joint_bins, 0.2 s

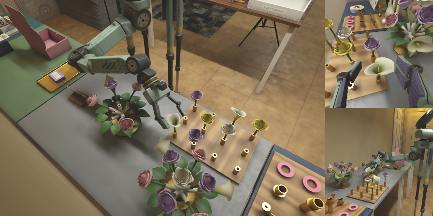R joints 35 75 -77 121 -121 59 29, 712 337 141, 43 70 -57, 85 -53 0, 76. Torso joints 577. Base. Camera 1110 440 737, -58 -21 -79, -31 95 -3

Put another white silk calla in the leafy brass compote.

128 128 128 128 128 128 128 96 128 128 128 128
